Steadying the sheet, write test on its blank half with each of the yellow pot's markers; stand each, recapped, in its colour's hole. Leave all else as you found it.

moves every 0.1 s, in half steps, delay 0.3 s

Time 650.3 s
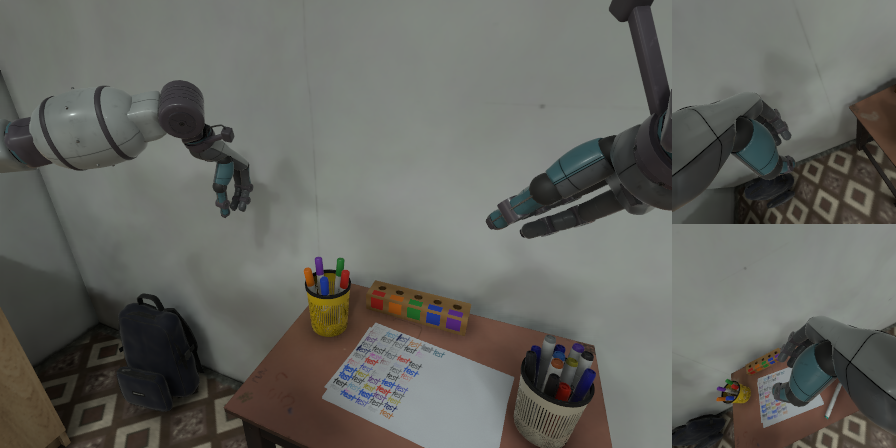C527 R550550344444566550580530552040t521528653i533588654m509588655e510512199 L436591452492599488468486406030t522467653i534417654m509416655e319544408

R479558521507500520500e465584536
R473562525507500520500e464580541
R469558531507498520500e464576543
R465554536505498519500e465570549
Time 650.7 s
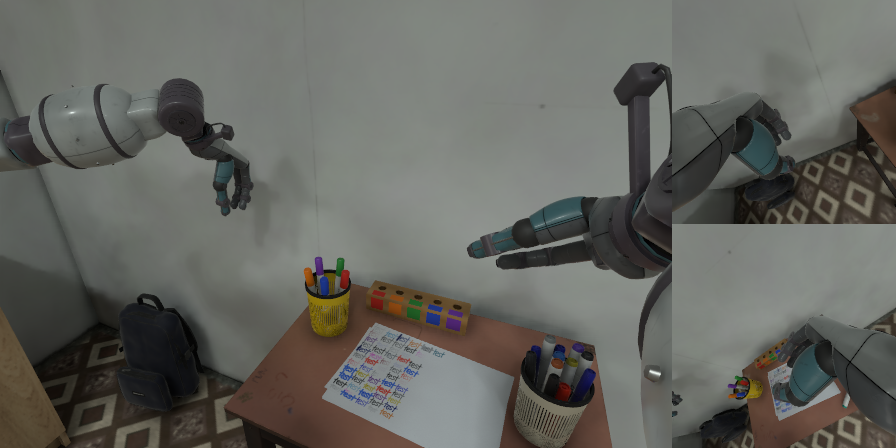C527 R547563347435553555576540551040t521528653i533588654m509588655e503532204 L437590452493599489468487406030t522467653i534417654m509416655e319544408

R461552538505496519500e466568552
R457544543508494519500e466562555
R455544546507494518500e466556555
R454536548507494518500e466552557
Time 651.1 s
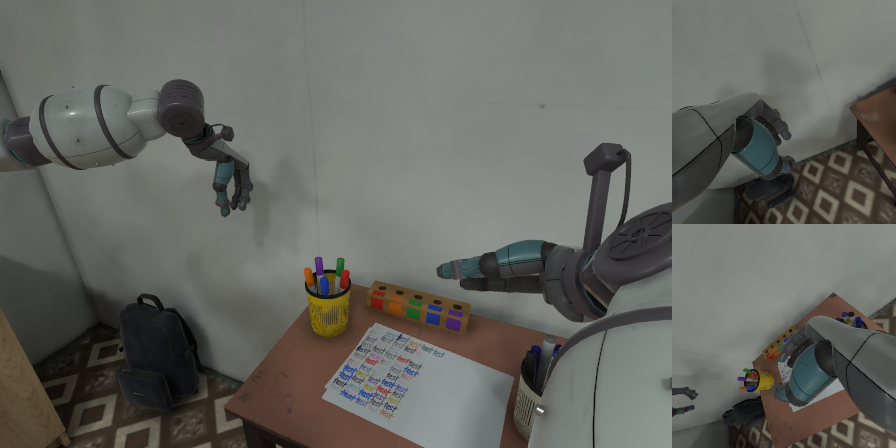C527 R539575353427540556568549555040t521528653i533588654m509588655e495548213 L436591452492599488468486406030t522467653i534417654m509416655e319544408

R451534548505492516500e468548556
R450532550506492515500e469542554
R451524548506492515500e470538553
R452518546507492513500e471532551
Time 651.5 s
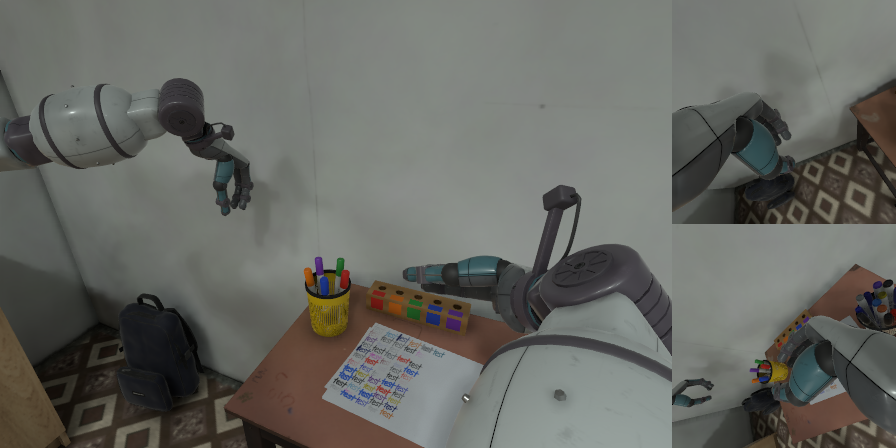C527 R529582363420526554558554561040t521528653i533588654m509588655e488560225 L436591452492599488468487406030t522467653i534417654m509416655e319544408

R452520544506492512500e471530548
R454512543506494512500e474526548
R457510540504494511500e477522543
R459510537506494509500e480518540
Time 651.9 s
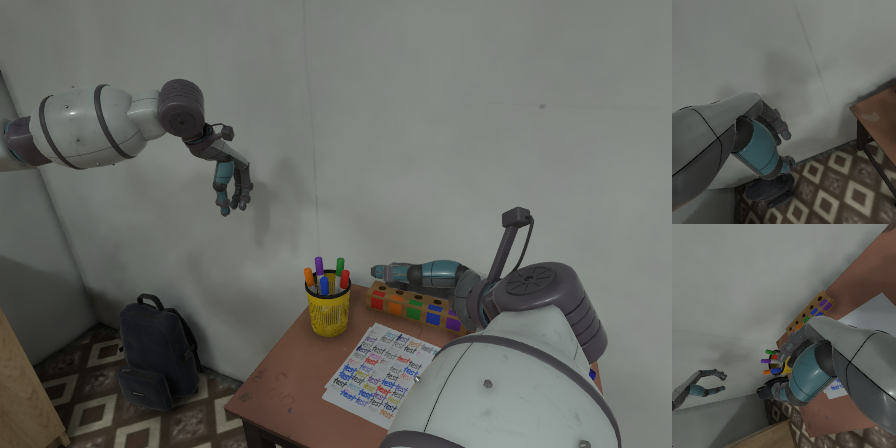C527 R518587373414515549548557567040t521528653i533588654m509588655e481569237 L436591452492599488468486406030t522467653i534417654m509416655e319544408

R463506535504494508500e482516537
R467504530504494508500e483514535
R471504525504494505500e485512529
R476502522504496505500e487508523
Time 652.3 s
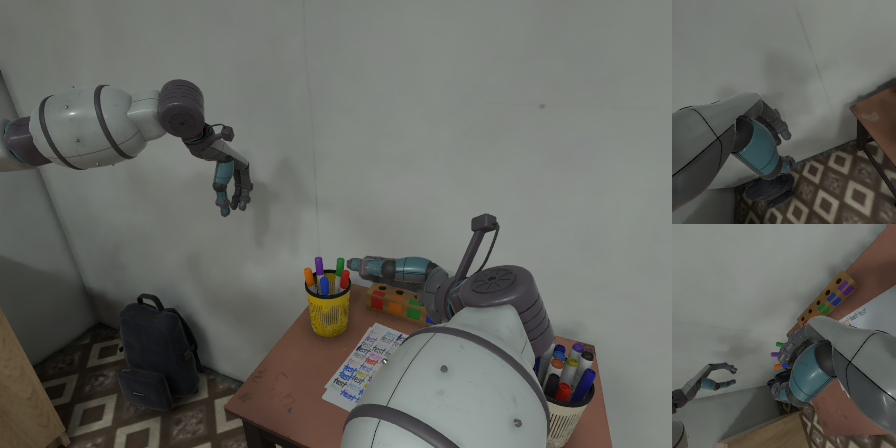C527 R509589381411506546541558571040t521528653i533588654m509588655e476574246 L436591452492599488468486406030t522467653i534417654m509416655e319544408

R481500518502496504500e491506518
R486500512e493504512
R492502507502498501500
R498498503
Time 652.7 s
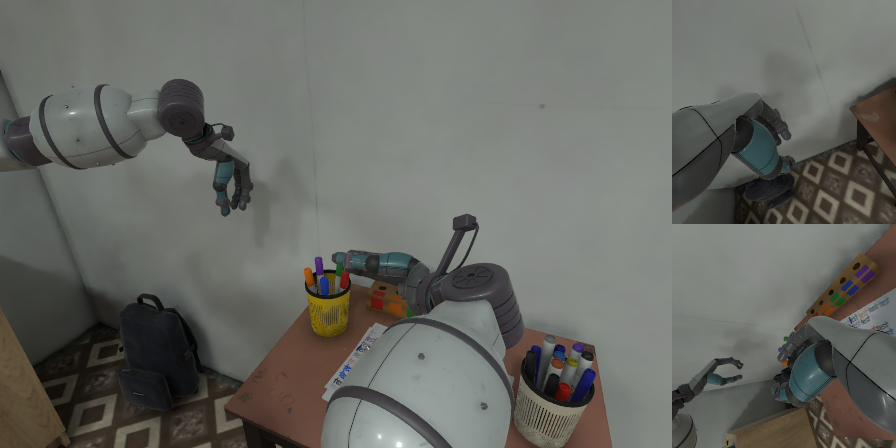C527 R503589386409501542535558574040t521528653i533588654m509588655e473576252 L436591452492599488468487406030t522467653i534417654m509416655e319544408

hold
hold
hold
hold
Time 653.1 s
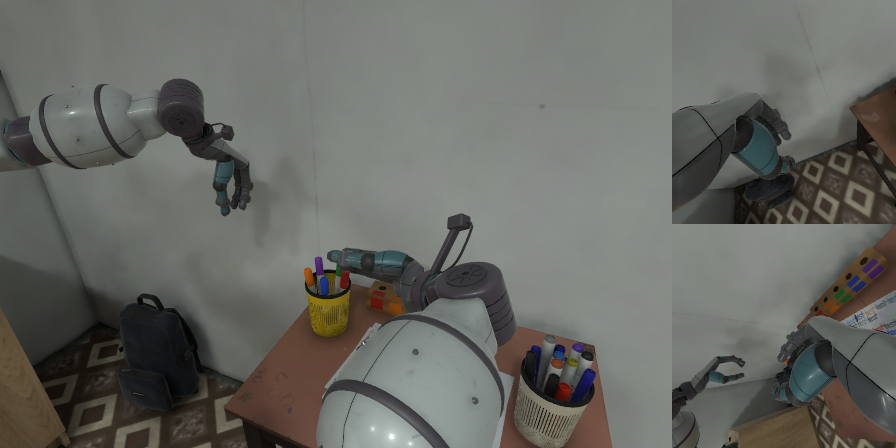C527 R502589388409500541534557575040t521528653i533588654m509588655e472577255 L436591452492599488468487406030t522467653i534417654m509416655e319544408

B501497499
B502492496
B503485493
R504502498 B504479491
B505474489
B506470487
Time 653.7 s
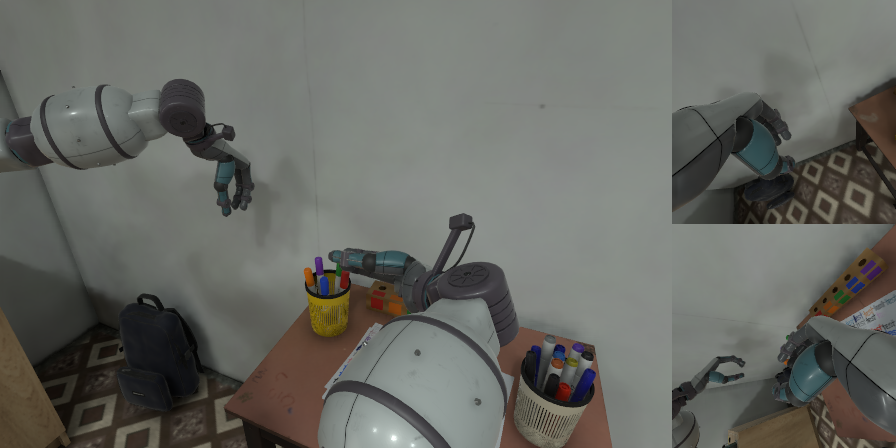C527 R503589387409500542534557575040t521528653i533588654m509588655e473577254 L438591451493599488467486406030t522467653i534417654m509416655e321544408

B507467485
B508465484
B508464484
B507464484
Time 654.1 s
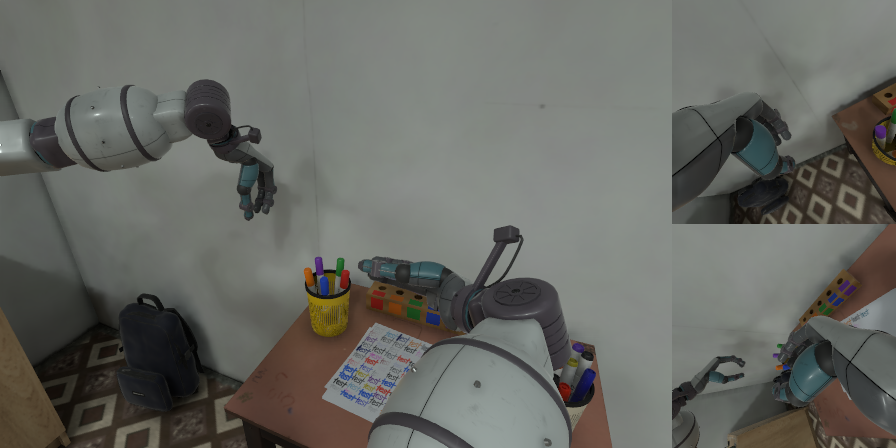C527 R517589378410500544537557573040t521528653i533588654m509588655e482577246 L454591445492599489464486408030t522467653i534417654m509416655e335544406

B507466484
B506468485
B506471487
B505475489
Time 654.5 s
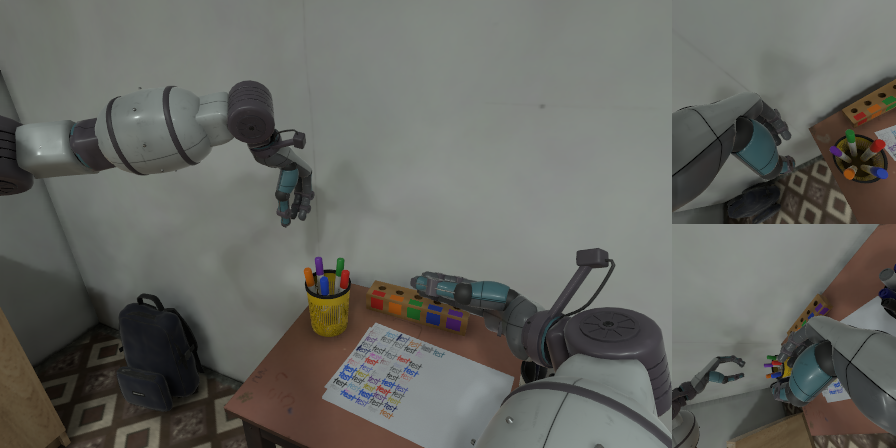C527 R536589366413500549540557572040t521528653i533588654m509588655e495577235 L476591435491599489460486409030t522467653i534417654m509416655e356544402

B505479491
B503485493
B502491496
hold
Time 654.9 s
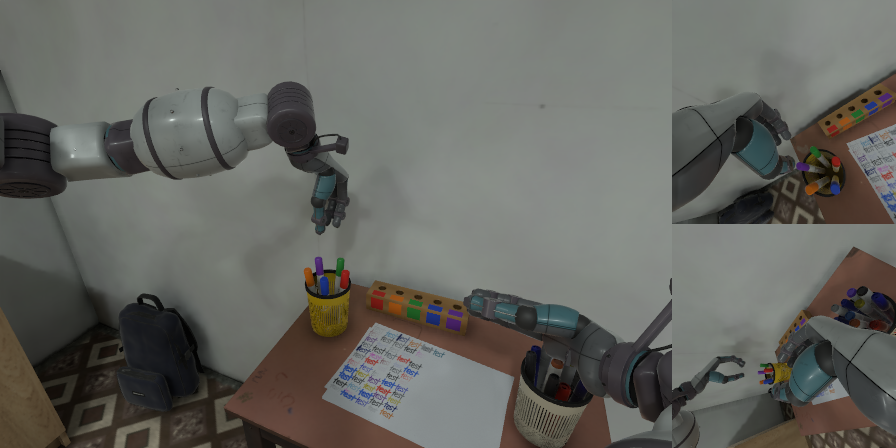C527 R551589354415500552543557570040t521528653i533588654m509588655e505577226 L495591426491599489456486411030t522467653i534417654m509416655e373544397

hold
hold
hold
hold
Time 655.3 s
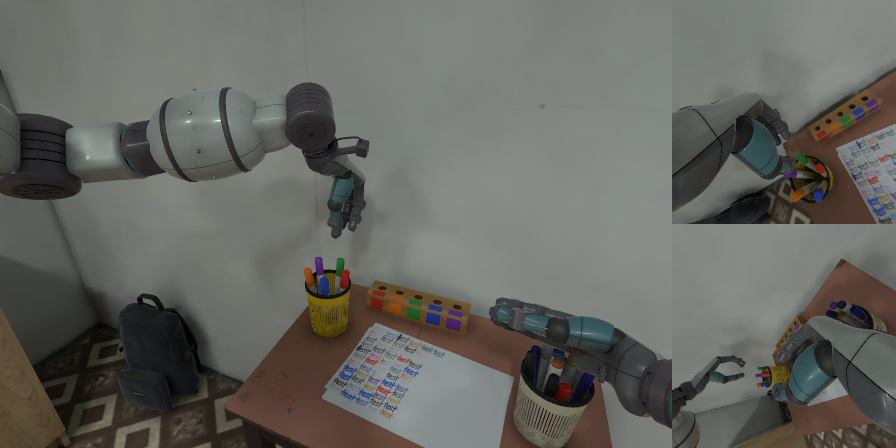C527 R557589350415500553544557570040t521528653i533588654m509588655e508577222 L501591423491599490455486412030t522467653i534417654m509416655e379544396

L502516497
L501534498
L500556497
L501564496500502500500
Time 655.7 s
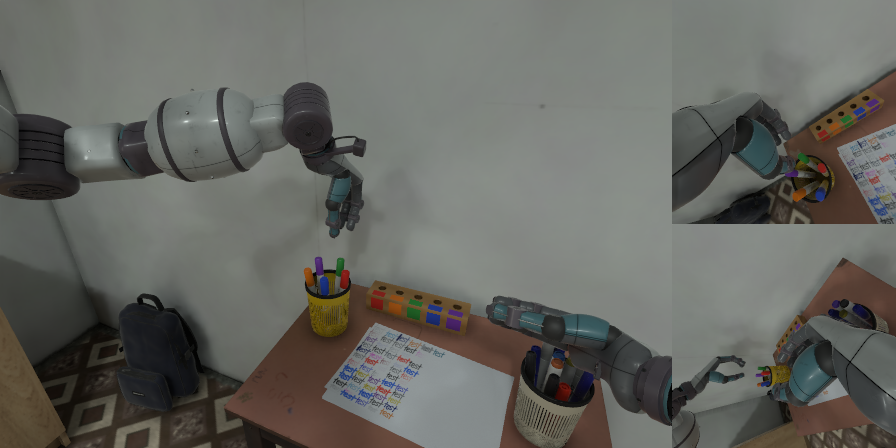C527 R556589351415500553544557569040t521528653i533588654m509588655e508577223 L500591423491599489455486412030t522467653i534417654m509416655e378544396

L500564493
L499550494
L498540496e498508493
L498538496
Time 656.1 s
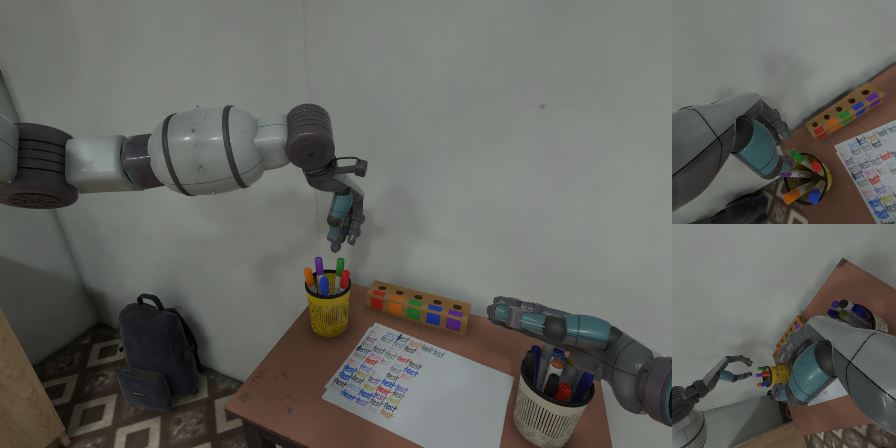C527 R556589350415500553544557569040t521528653i533588654m509588655e508577223 L500601422490599489455486412030t522467653i534417654m509416655e379548393

L497530498
L497522498500500500500
hold
hold
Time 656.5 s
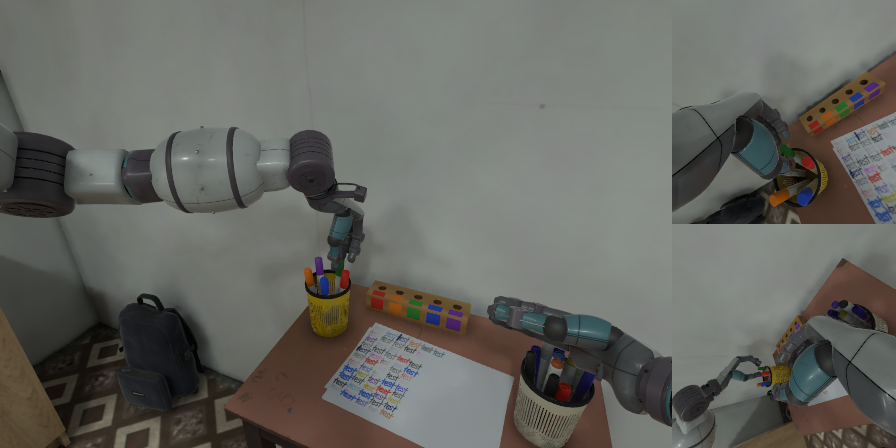C527 R556589350415500553544557569040t521528653i533588654m509588655e508577223 L500611421490599489454486412030t522467653i534417654m509416655e378550391

hold
hold
hold
hold
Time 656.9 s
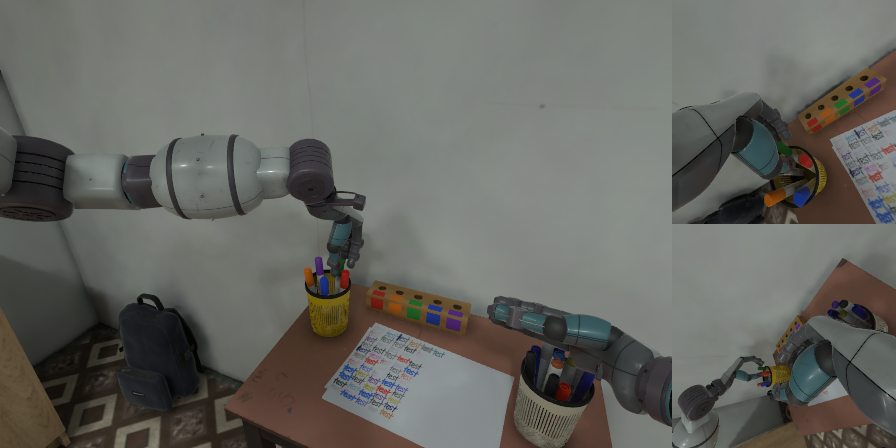C527 R556589350415500553544557569040t521528653i533588654m509588655e508577223 L500614421490599489454486412030t522467653i534417654m509416655e378551390

hold
Lt500495500i500503500m500504500
Lt500494500i500504500m500505500
Lt500494500i500505500m500505500
L500502500t500495500i500505500m500505500
Lt500496500i500505500m500505500
Lt500496500i500505500m500505500
Lt499495500i500505500m500506500
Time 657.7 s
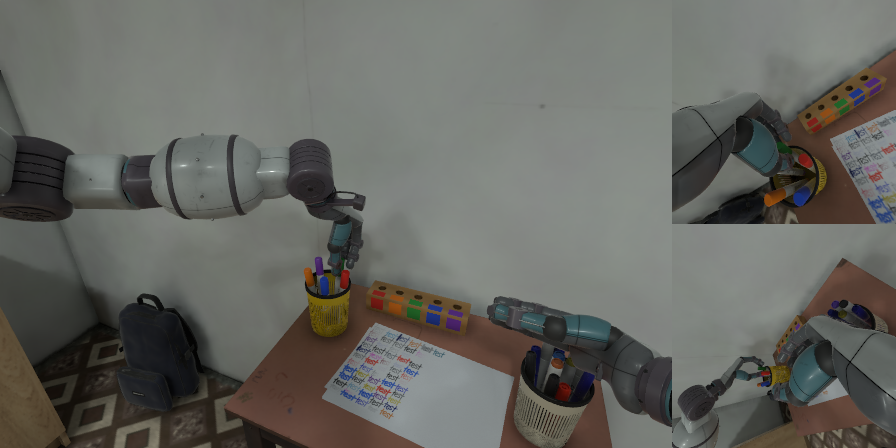C527 R556589350415500553544557569040t521528653i533588654m509588655e508577223 L500614421490599489454486412021t522462653i534421654m509421655e378551390

Lt499495500i500505500m500506500
Lt499500500i500505500m500501500
Li500505500
Lt500500499i500505500
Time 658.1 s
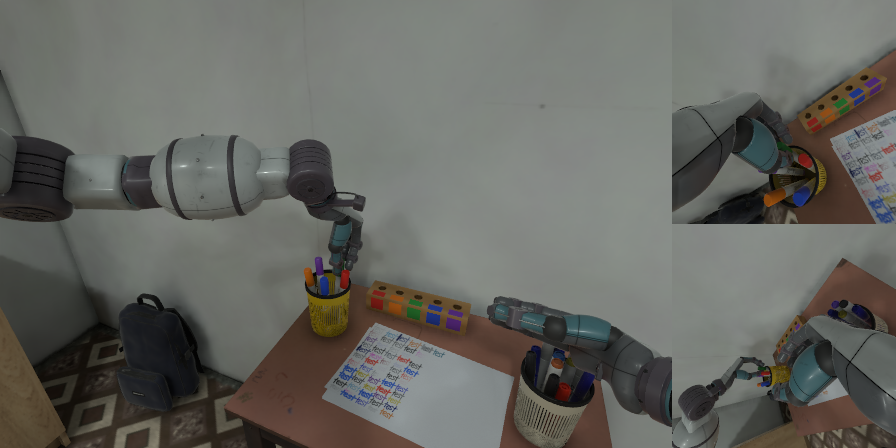C527 R556589350415500553544557569040t521528653i533588654m509588655e508577223 L500614421490599489454486412011t522458654i534427655m509426655e378551390

Lt500494499i500501500m500504499
Lt501489497i499502499m499506498
Lt501486496i499502498m499507497
L498498499i499504498
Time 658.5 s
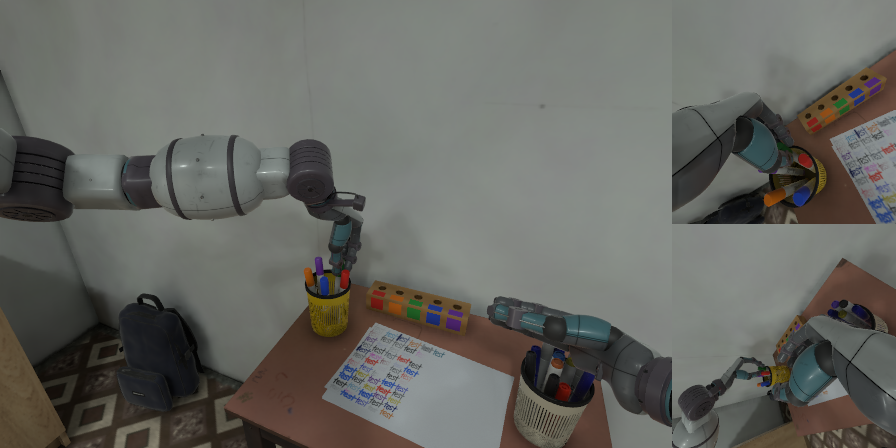C527 R556589350415500553544557569040t521528653i533588654m509588655e508577223 L500614421490599489454486412009t521459654i534432655m509427655e378551390

L498492499t501489497m500507497
L500480500
L502462501t500490497
L502442504
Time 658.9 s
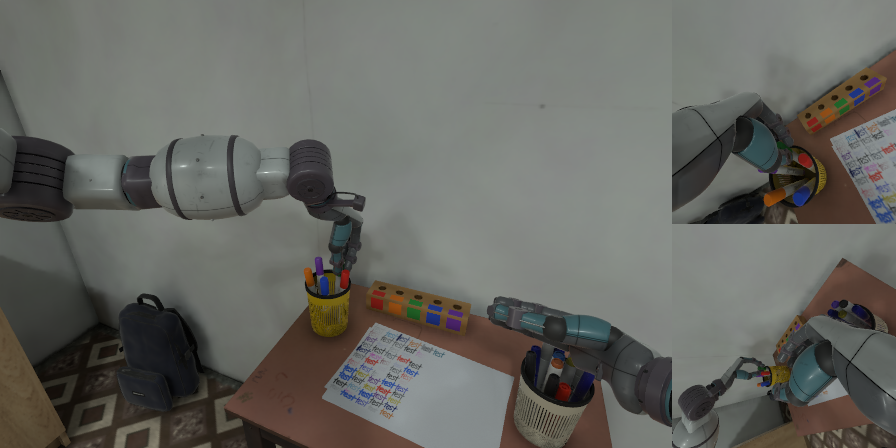C527 R556589350415500553544557569040t521528653i533588654m509588655e508577223 L500614421490599489454486412005t522456653i534432654m509428655e378551390

L504420505e506472522
L505406506t500489497m499508497e509466527
L507400508t500487496i499505498e511466526
L504402508494498495500t500486496i499506498m499509496e506470522
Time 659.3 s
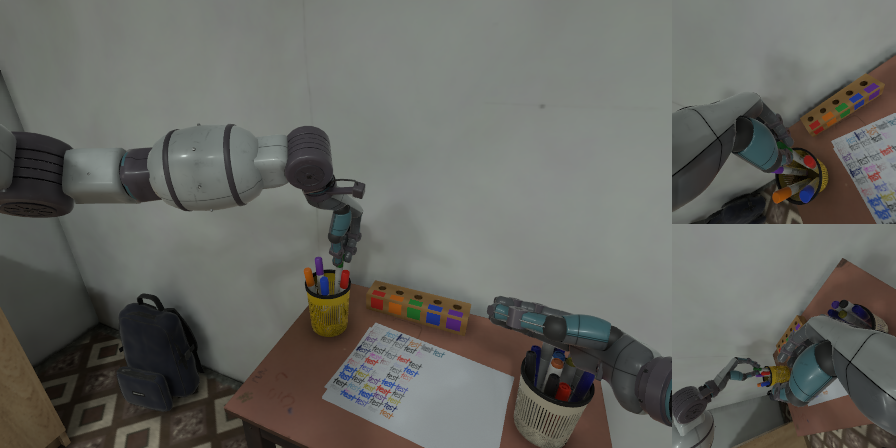C527 R556589350415500553544557569040t521528653i533588654m509588655e508577223 L500606421491599490454486412005t522456653i534432654m509428655e378549392

L502404507487494490500t500485496e498474519
L499420502482492484500
L499442494479490479500
L498464489475488476500
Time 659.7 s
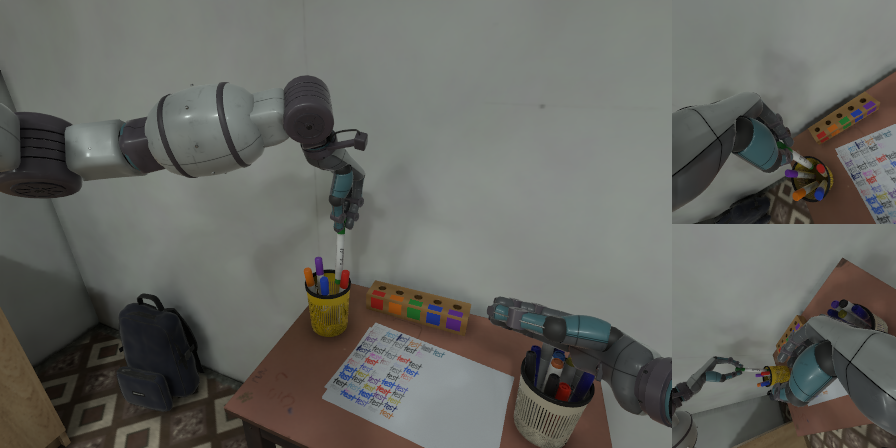C527 R556589350415500553544557569040t521528653i533588654m509588655e508577223 L501585423493599488455486412005t522455653i534433654m509428655e379543397

L498484483475488476500t499489496i499504498
L499498479475488476500t500487495
L501502476477490475500t499488496
L502504474475490473500t499490497i499503499m500508496
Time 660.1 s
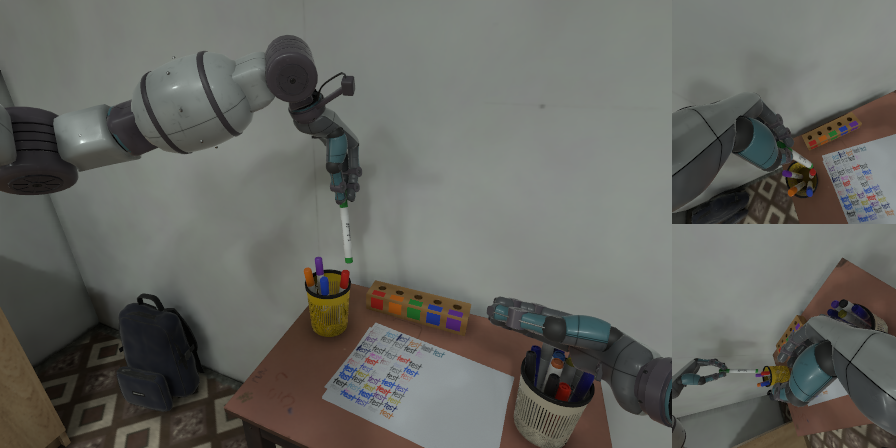C527 R556589350415500553544557569040t521528653i533588654m509588655e508577223 L502572421508596474459480411004t522455654i534433654m508428655e375542397

L502508471475488473500t499488497m500509496
L503512470474488475500t500487496i498504499
L504514468475488476500t500486496m500510496e467536465
L504516465477488475500t500486495
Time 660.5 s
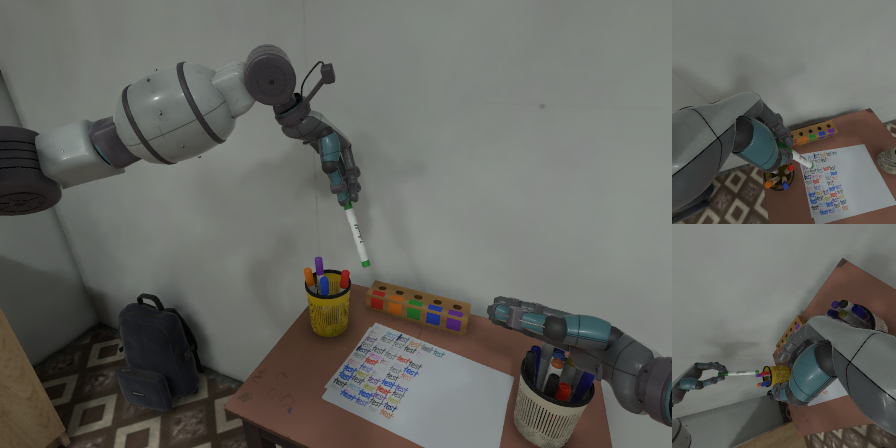C527 R556589350415500553544557569040t521528653i533588654m509588655e508577223 L503571415528587459461471412004t522455653i534433654m509428655e368549392

L505518464477488475500i499505498
L508522460475488473500
L509522459475488473500t499488496i499504498m499508496
L508526456477488475500t499487496m499509496
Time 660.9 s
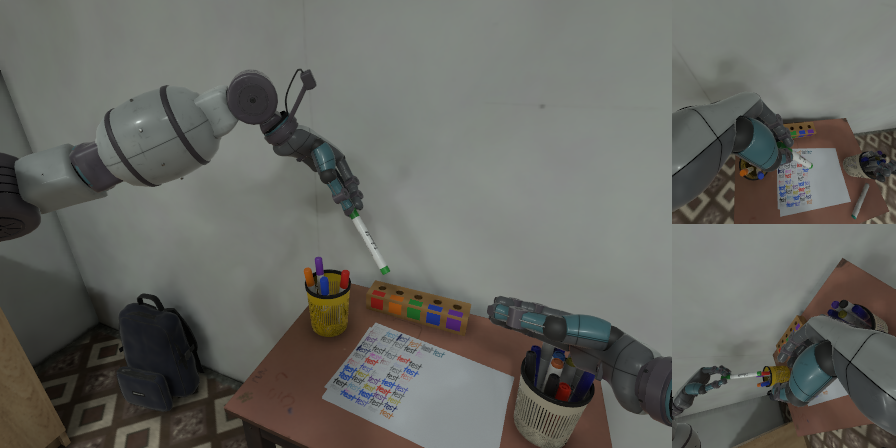C527 R556589350415500553544557569040t521528653i533588654m509588655e508577223 L505573408547572448463463415005t522455653i533433654m509428655e362557384

L511526453477490475500t499486496m499510496
L514528453475488473500t499488496
L516528449474488475500t499489497i499503499m499509496
L517530445474488475500t500488496i499504499m499510495
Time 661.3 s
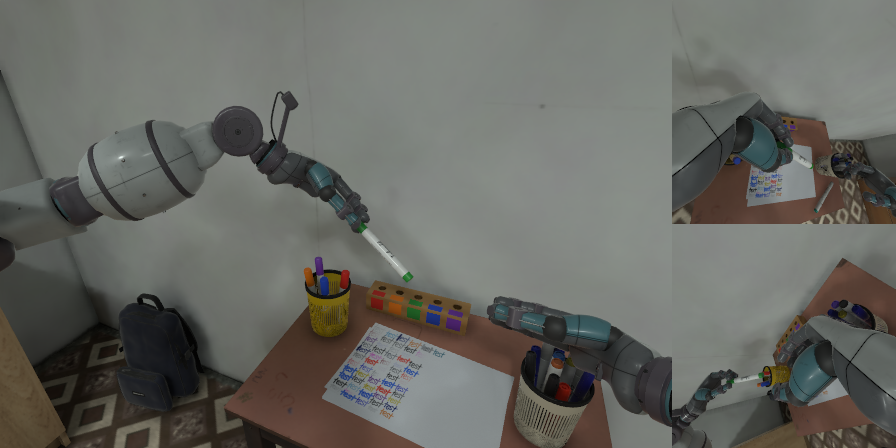C527 R556589350415500553544557569040t521528653i533588654m509588655e508577223 L507577399563552442462455419004t522455653i533433654m509427655e357567372

L520530445477488475500t499489497i499503500m500509496
L521532443477488475500t499487496i499504499m500510496
L522530444478488476500t500486495i499505498
L519526452480490480500
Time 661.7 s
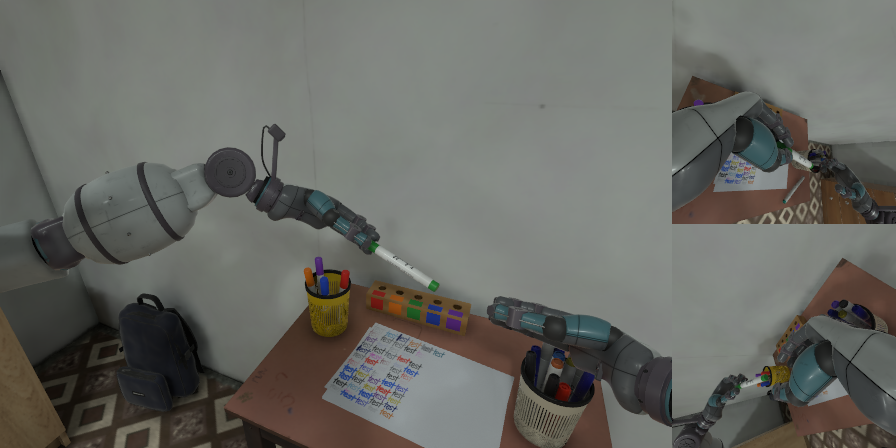C527 R556589350415500553544557569040t521528653i533588654m509588655e508577223 L511582388575528441460448425004t521455653i533433654m508428655e355577357

L513518467485492486500i499504498
L506510482492496491500t499490497i500502499m499508496
hold
L501502498m500509496
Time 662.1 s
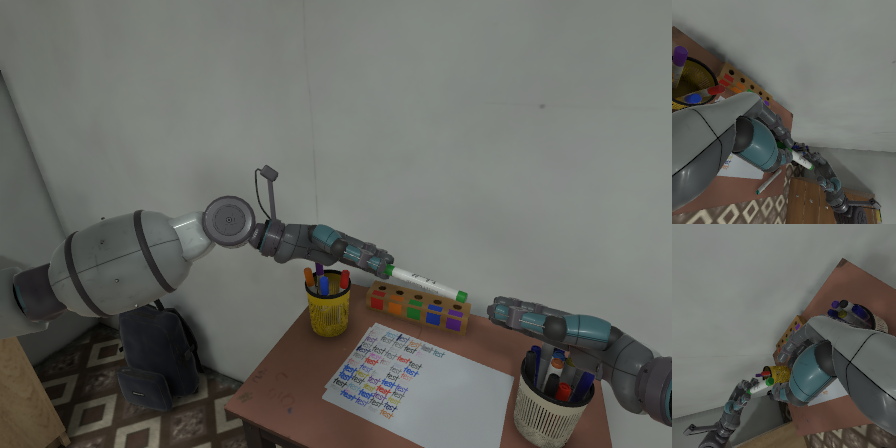C527 R556589350415500553544557569040t521528653i533588654m509588655e508577223 L516587377583505444457444430004t521455653i533434654m509428655e355584340

hold
hold
hold
R481494508498502499500t500501500i500499500m500498500
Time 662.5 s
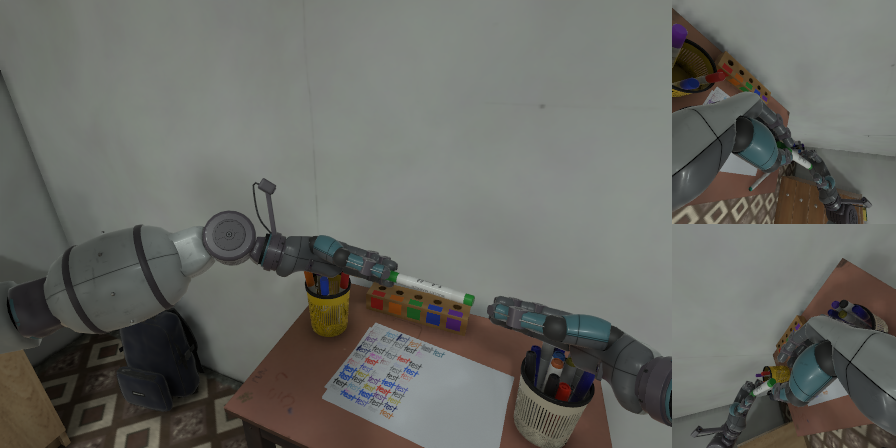C527 R556589351415500553544557569040t521528653i533588654m509588655e508577223 L517588375584500446456443431005t521456653i534433654m509428655e356585337

R459490517t500504500i500496500m500495500 Lt499489497i499502499m499509496
R440490530498502496500m500495500 Lt499488497
R427494540t500504500i500496500
R424496547t500501500i500499500
